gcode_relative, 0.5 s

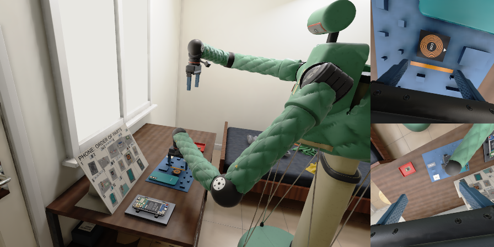R 681 81 504, 0 0 -100, 0 100 0, 110. L 699 187 27, 0 0 -100, 99 10 0, 99. Camera 262 1160 720, 36 -86 -36, -91 -41 6

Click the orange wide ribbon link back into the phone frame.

T1 G91 G1 X-0.1 Y0.5 Z0.0
T2 G91 G1 X-0.5 Y-0.2 Z-9.0
